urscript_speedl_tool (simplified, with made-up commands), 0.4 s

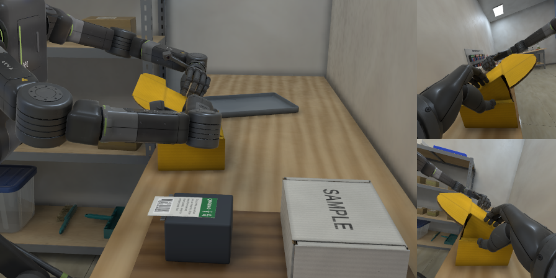R -60 359 1182, -34 65 68, 27 -63 73, 46, tips 15 17 124, 21 78 126, 4 79 125, -13 78 121, -27 80 109. L -71 359 1445, -28 65 -71, -33 63 70, 46, tips 15 -17 124, 21 -77 125, 4 -78 125, -12 -77 122, -27 -80 109. Base. Camera 1302, 0 32 95, 100 -1 0

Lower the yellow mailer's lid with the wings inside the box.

right: speedl(in_tool([-0.023, -0.067, 0.069, -0.01, -0.63, -0.63]), a=5)
right: rq_move(137)
right: set_thumb([0.000, 0.000, 0.000])
right: set_index([0.000, 0.000, 0.000])
right: set_middle([0.000, 0.000, 0.000])
right: set_ring([0.000, 0.000, 0.000])
right: set_little([0.000, 0.000, 0.000])
left: speedl(in_tool([-0.022, 0.066, 0.068, 0.00, -0.63, 0.62]), a=5)
left: rq_move(134)
left: set_thumb([0.000, 0.000, 0.000])
left: set_index([0.002, 0.002, 0.003])
left: set_middle([0.000, 0.000, 0.000])
left: set_ring([0.000, 0.000, 0.000])
left: set_little([0.000, 0.000, 0.000])
set_base([0.000, 0.000, 0.000])
